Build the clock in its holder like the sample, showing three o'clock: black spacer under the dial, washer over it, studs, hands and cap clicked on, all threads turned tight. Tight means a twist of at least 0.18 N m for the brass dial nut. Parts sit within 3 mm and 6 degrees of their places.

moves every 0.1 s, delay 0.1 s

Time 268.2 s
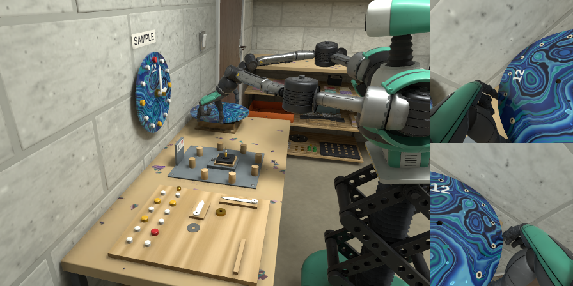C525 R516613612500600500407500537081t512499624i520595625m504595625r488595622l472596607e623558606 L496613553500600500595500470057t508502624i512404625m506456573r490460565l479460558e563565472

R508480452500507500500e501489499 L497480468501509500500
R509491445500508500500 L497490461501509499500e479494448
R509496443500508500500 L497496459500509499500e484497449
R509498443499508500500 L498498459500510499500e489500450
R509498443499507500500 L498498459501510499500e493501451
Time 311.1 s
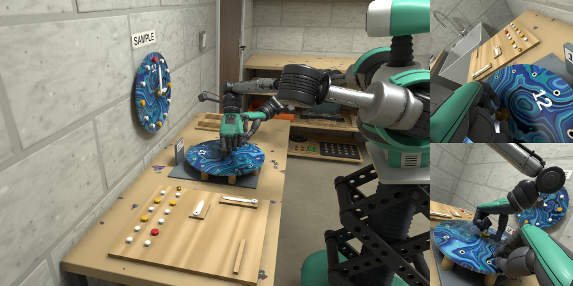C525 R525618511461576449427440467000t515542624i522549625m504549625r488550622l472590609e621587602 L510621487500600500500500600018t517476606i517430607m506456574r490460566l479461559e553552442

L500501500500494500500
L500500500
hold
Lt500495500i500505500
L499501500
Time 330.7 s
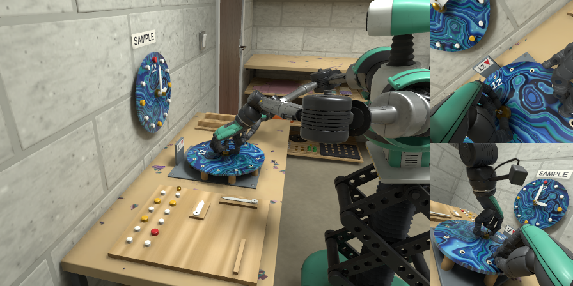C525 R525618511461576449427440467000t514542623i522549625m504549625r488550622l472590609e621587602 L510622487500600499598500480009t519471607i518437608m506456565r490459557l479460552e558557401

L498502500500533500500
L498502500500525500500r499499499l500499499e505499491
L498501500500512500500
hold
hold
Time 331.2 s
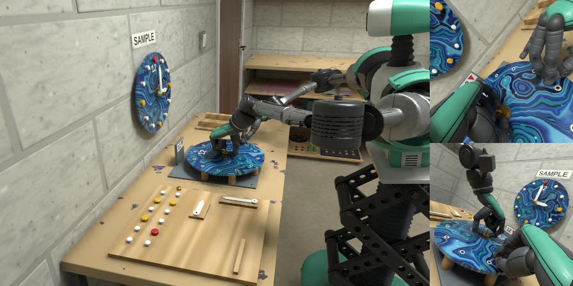C525 R525618511461576449427440467000t514542623i522549625m504549625r488550622l472590609e621587602 L510622487499600499580500440010t520471607i518437608m506455563r490458556l478458551e561558394

L499502500500513499500
L499502501500527499500
L499502501500533499500
L499502501500531499500
L500502501500520499500
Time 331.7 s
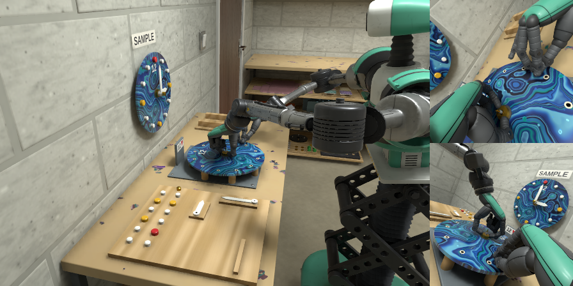C525 R525618511461576449427440467000t514542623i522549625m504549625r488550622l472590609e621587602 L509622487500600499558500418010t520470607i518436608m506455563r490458556l478458551e561559393

L500502501
L500502501500502500500
Lt498474483i506526481r500499500
hold
L500502501500502499500
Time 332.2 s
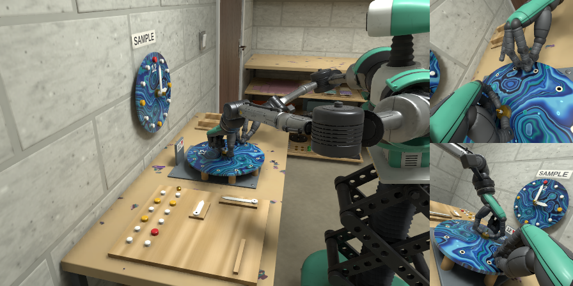C525 R525618511461576449427440467000t514542623i522549625m504549625r488550622l472590609e621587602 L509622487499600500543500410009t521470607i518437608m506455563r490458556l478458551e561561393

L501502501500514499500
L501502501499526499500
L501502501499532499500
L501502502500532499500
L501502502500521499500t497475484
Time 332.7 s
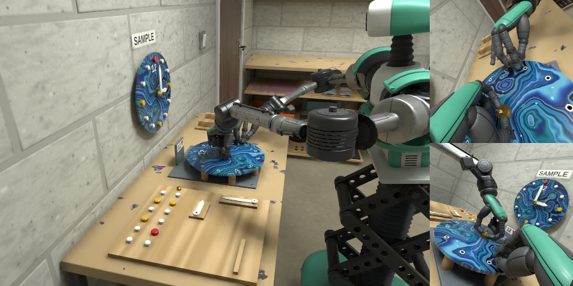C525 R525618511461576449427440467000t514542623i522549625m504549625r488550622l472590609e622587602 L509622487499600499514499401009t521470607i518436608m506455563r490457556l478458551e559564397

L501502501500509499500
hold
hold
L501502501500512499500e496500509
L501502501500522499500
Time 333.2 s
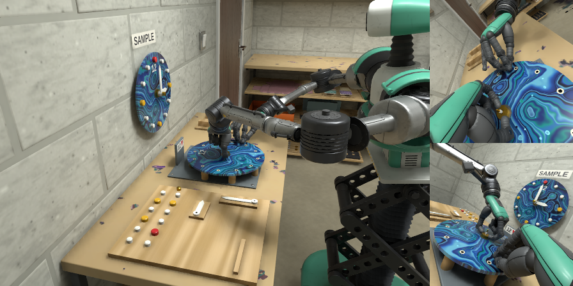C525 R525618511461576449427440467000t514542623i522549625m504549625r488550622l472590609e621587602 L509622488499600500496500400009t522470607i518436608m506455563r490457556l478458551e558567400

L501502501500518499500t496475483i506527480
hold
hold
hold
R501500503e503500501 L501502500499501500500t497486493i503515492
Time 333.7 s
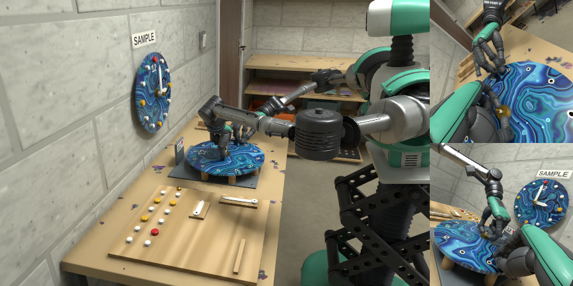C525 R525618511461576449427440467000t514542623i522549625m504549625r488550622l472590609e621587602 L509622488500600500475500403009t522470607i518436608m506455563r490457556l478458551e556567404

R503494506e505496504 L501501500t500500501i500501500
R505487509t501504499i499497499m500500499r500500499e507489507 Lt500501500i500499500
R506482510t501505498i499498499e508482509 L501499500t500502500i500498500
R507481514503500497500t502506498e507471510 L501488500t500502499i500498500
R509483517506499495500t502509497i499495498m500498499 L500477498500498500500t500503500i500497500
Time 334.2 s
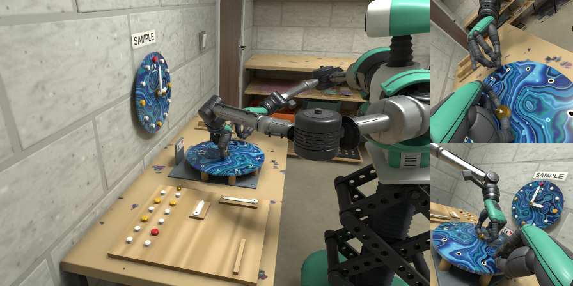C525 R527613514461577449427441467000t514542624i522549625m504549625r488550621l472590609e624583604 L509622488500600500475499403012t522472607i517435609m506455563r490457556l478458551e556567404

R511485522510499492500t502511497i499495498 L493477489500488500500t498506500i499494499m500501504r500502503l501502502
R512486526513500490500t503512496i499495498 L486484479500476500500t496504499m500501507r500503504l500501503
R513487529515502488500t502507497i499497498m501499499 L480493470500465500500t496502499m500501507r500501506l501502506e515488471
R515487531516504487500t501500500i500501500m500501500r500501501 L476498465500458500500m500500506r500500504l500501504
R516487531513512488500t501501499i501500500 L475500464500455501500m500500504r500500502
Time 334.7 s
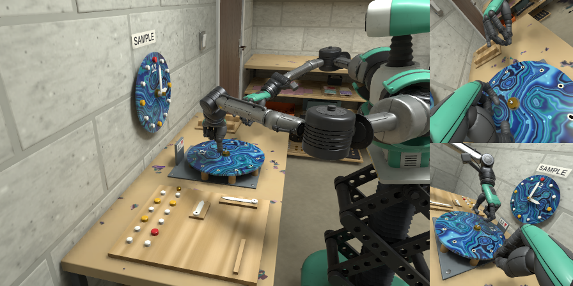C525 R533606527473590465419459458000t513542624i521549625m504549625r488550621l472590609e629562608 L504613480500600499506499400020t518477606i517429608m506457569r490460560l478460554e560562396

R515489528510522491500m500499500 L476502464499455501500t499500500m500500503r500500502l500500502
R512489528507528493500 L475500464500455501500r500500502
R511488527506529493500i500501500 L474500464500455501500r500500502e509491489
R511489527505529492500e502492500 L474501464499455501500i500501500r500500502l501500501e505491495
R511490528505528491500 L474501464499454501500e501493500
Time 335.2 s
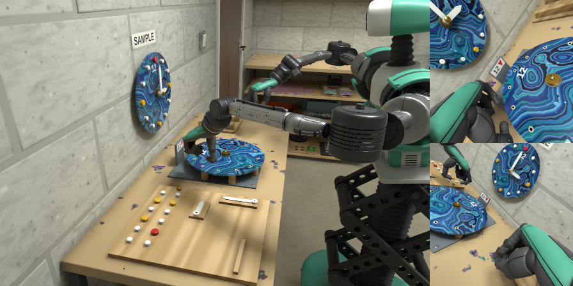C525 R541600543482598488403480487000t513540623i522548625m504549625r488551622l472590609e637558610 L490613461500600500577500436020t517477606i517428608m506457574r490459564l478460558e568558385

R511488528504528491500 L474499464499454501500e497494505
R511490527503528491500 L475501464499455501500l500501501e492496511
R509490524502525492500 L476508466499460501500e491498513
R507491520501521494500 L479516470499468500500
R505495515500516495500 L487524480499481500500
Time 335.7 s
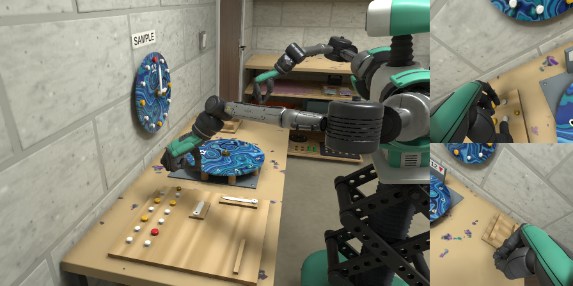C525 R548595558495600499406496534000t513540624i522548625m504549625r488551622l472590609e636553609 L477615442500600500599500511019t517477606i517429608m506457574r490460566l479461560e566556388

R503496510500511497500 L495524492499492500500
R502497505 L500516499
R501499502501502499500
Ri500502500
R500500499500500500500t501502499 L500500500
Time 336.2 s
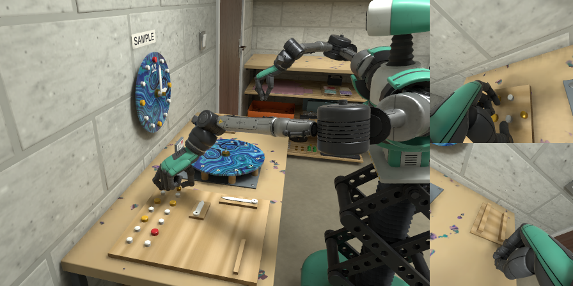C525 R550593563500600500413500550000t513540624i522548625m504549625r488551622l472590609e634551609 L474624437500600500596500528019t517477606i517429608m506457574r490459566l479461560e563559391

hold
hold
L501503500t500498500i500502500
Rt501495501i501509502m500507501r499507501 L502506500t501495500i501505500
Rt500480502i503527504m500523503r498521502l501498500 L502508500
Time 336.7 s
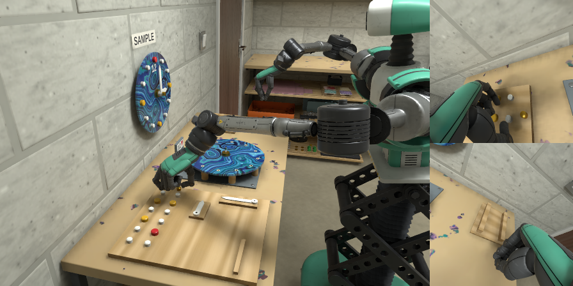C525 R550593562500600500413501550000t513540623i521548625m504549625r488551622l472590609e634551608 L474624437500600500596500528019t517477606i517430608m506457574r490459566l479461560e563559391

Rt501470501i503534502m500532501r497532501l501496501 L502507500i500505500
Rt500475500i500529499m500524499r500521499l500498500 L502507501t500498500i500503500
Ri498518497m500514498l500499500 L501508500t500498500
Rt501495499i498506498r501506499 L501509500t500498500i500501500
R500499500i499501499r501505499 L501509500t500499499i501503499
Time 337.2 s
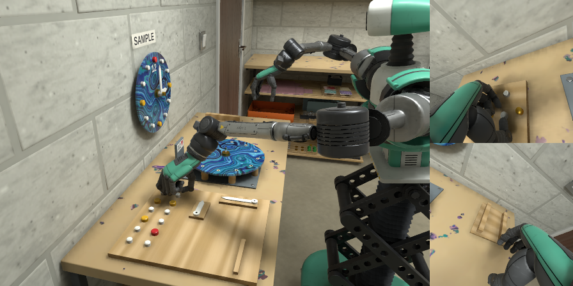C525 R550593562500600500413501550059t514510625i522584627m504582626r487580622l472587609e634551608 L475629437500600500596500528010t518471606i518436608m506457574r490459566l479461560e563560391

Rt501500500 L500506500t500494497i501509496m500500498r500500498l501499498
Lt500499500i500501500m500499500r500501500l500499500
Ri499499500 Li499497502m500500501r500500501
Rt500501500 Lt500502502i499495503l500500501
Li499496502m500500501
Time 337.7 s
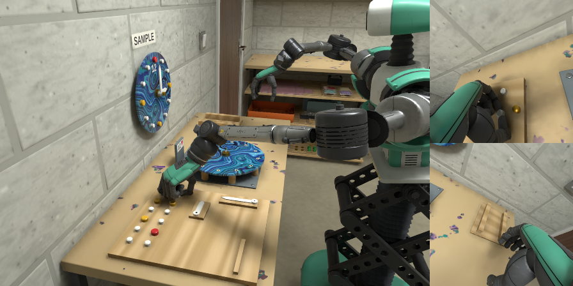C525 R550593563500600500413500550061t515509624i521585626m504585625r488585621l472587609e634551608 L475631437500600500596500528006t518469606i518440607m506457574r490460566l478460559e563561391

L500500499i499496501
L500500499i499496501
R500500500
hold
hold
Lt500495500i501504501
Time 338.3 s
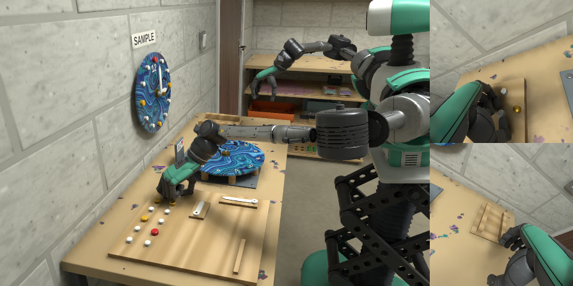C525 R550593563500600500413500550060t515509624i521584626m504585625r488585621l472587609e634551608 L475631437500600500596500528009t518469607i518435608m506457574r490460566l479461560e563561391

hold
Lt500497500i501505500
Lt500501499i500501499
Lt500499498i500503498m500500498r500500499l500500499
Lt500496498i500504498m500500497r500500497l501500497
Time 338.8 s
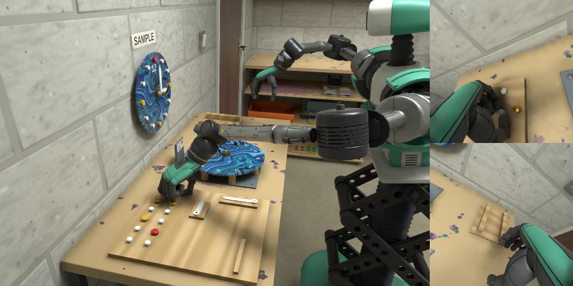C525 R550593563500600500413500550060t515509624i521584626m504585625r488585621l472587609e634551608 L475631437500600500596500528004t518467606i518439607m506457574r490460566l479461560e563561391

L499497500m500500497
L500492500t501495498i501504498m500500497r500500497l501500497
L500481500m500500497r500500497e502490498
L500469500m500500497r500500497l500500498
L506461507i500504499m500500497r500500497l500500498
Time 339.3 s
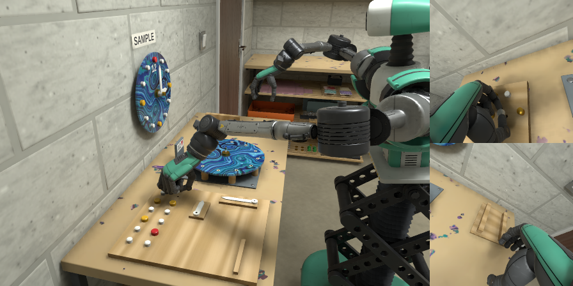C525 R550593562500600500413501550060t515509624i521584626m504585625r488585621l472587609e634551608 L475626437500600500596500528002t518466605i519441607m506456569r490460562l479460556e563559390

L515458520m500500497r500500497l500500498
L526467534m500500497l500499498
L534484545t500495498i501505498m500500497r500499498l500499498e496488509
L539497551500500500500e493492513
L540501552m500499498r500499498l500499499e490492519
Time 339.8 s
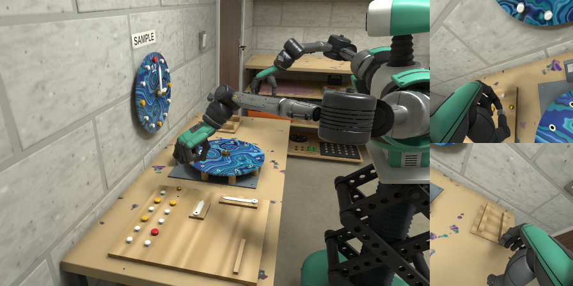C525 R550593563500600500413501550060t515509624i521584626m504585625r488585621l472587609e634552608 L487611452500600500596500528002t518466606i518441607m506456564r490459558l479459552e564553391

L540501552
L540501552
L541502552r499498499l500499499
L541501552e487494537
L540501552e488494541
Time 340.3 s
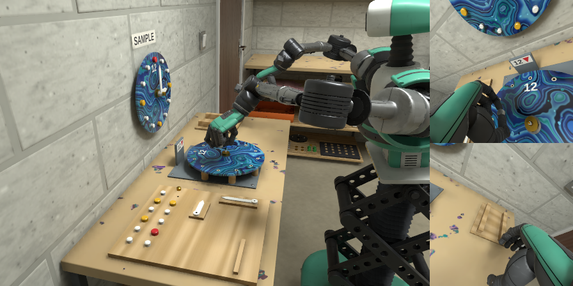C525 R550593563500600500413500550060t515509624i521584626m504585625r488585621l472587609e634552608 L508612480500600499596500528002t518466606i518441607m506455563r490458556l478458551e558550404

L540500552e490495543
L538505549e492499542
L533509543e494503541
L523515530e496507530
L511520514e498508516
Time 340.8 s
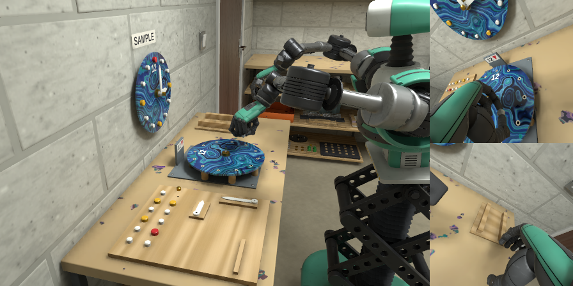C525 R550594563500600500413501550060t515509624i521584626m504585625r488585621l472587609e634552608 L528615505500600499596500528002t518466606i518441607m506455563r490457556l478458551e553549426

L502515503501501500500e499506504
L501509499
hold
hold
hold
